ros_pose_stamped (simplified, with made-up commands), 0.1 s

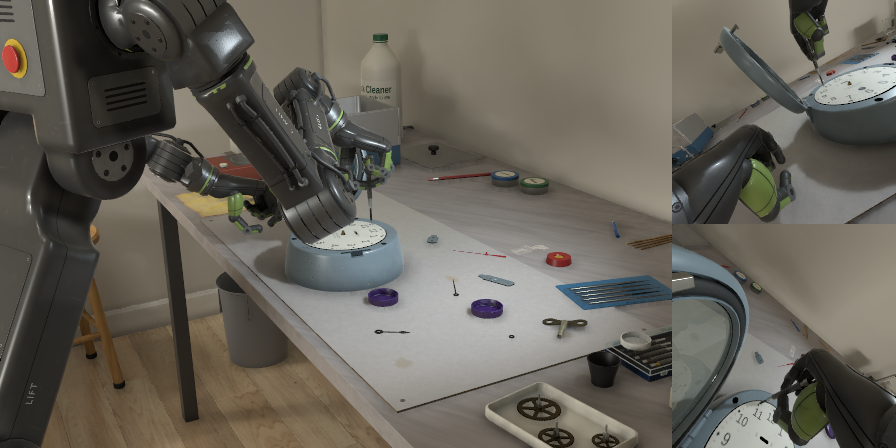R 496 -167 125, 5 -11 -99, 82 -56 10, 0, tips 18 35 106, 19 53 108, 7 45 63, -10 43 56, -22 42 51. L 449 46 25, 16 -34 -93, -83 47 -31, 3, tips 17 -34 107, 18 -60 107, 6 -43 74, -10 -40 66, -21 -39 59. Base. Camera -638 -989 554, 74 59 -33, 61 -79 -4
right_pose: {position: {x: 0.4965, y: -0.1673, z: 0.1250}, orientation: {x: 0.883, y: 0.466, z: -0.004, w: 0.059}}
right_gripper: {position: 0.0000}
right_thumb: {thumb_x: 0.0175, thumb_y: 0.0355, thumb_z: 0.1064}
right_index: {index_x: 0.0190, index_y: 0.0526, index_z: 0.1079}
right_middle: {middle_x: 0.0067, middle_y: 0.0445, middle_z: 0.0629}
right_ring: {ring_x: -0.0097, ring_y: 0.0433, ring_z: 0.0558}
right_little: {little_x: -0.0219, little_y: 0.0416, little_z: 0.0506}
left_pose: {position: {x: 0.4489, y: 0.0456, z: 0.0254}, orientation: {x: 0.479, y: -0.857, z: 0.190, w: 0.015}}
left_gripper: {position: 0.0027}
left_thumb: {thumb_x: 0.0174, thumb_y: -0.0339, thumb_z: 0.1066}
left_index: {index_x: 0.0183, index_y: -0.0597, index_z: 0.1074}
left_middle: {middle_x: 0.0061, middle_y: -0.0434, middle_z: 0.0742}
left_ring: {ring_x: -0.0100, ring_y: -0.0402, ring_z: 0.0662}
left_little: {little_x: -0.0214, little_y: -0.0393, little_z: 0.0594}
base: {forward: 0.0000, left: 0.0000, turn_left: 0.000}

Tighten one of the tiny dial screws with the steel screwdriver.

right_pose: {position: {x: 0.4979, y: -0.1670, z: 0.1279}, orientation: {x: 0.804, y: 0.591, z: 0.004, w: 0.059}}
right_gripper: {position: 0.0001}
right_thumb: {thumb_x: 0.0193, thumb_y: 0.0483, thumb_z: 0.0996}
right_index: {index_x: 0.0220, index_y: 0.0398, index_z: 0.0989}
right_middle: {middle_x: 0.0067, middle_y: 0.0446, middle_z: 0.0629}
right_ring: {ring_x: -0.0098, ring_y: 0.0435, ring_z: 0.0557}
right_little: {little_x: -0.0215, little_y: 0.0417, little_z: 0.0506}
left_pose: {position: {x: 0.4493, y: 0.0459, z: 0.0253}, orientation: {x: 0.479, y: -0.857, z: 0.189, w: 0.015}}
left_gripper: {position: 0.0029}
left_thumb: {thumb_x: 0.0173, thumb_y: -0.0337, thumb_z: 0.1067}
left_index: {index_x: 0.0182, index_y: -0.0598, index_z: 0.1075}
left_middle: {middle_x: 0.0060, middle_y: -0.0433, middle_z: 0.0734}
left_little: {little_x: -0.0211, little_y: -0.0393, little_z: 0.0595}
base: {forward: 0.0001, left: 0.0000, turn_left: 0.000}
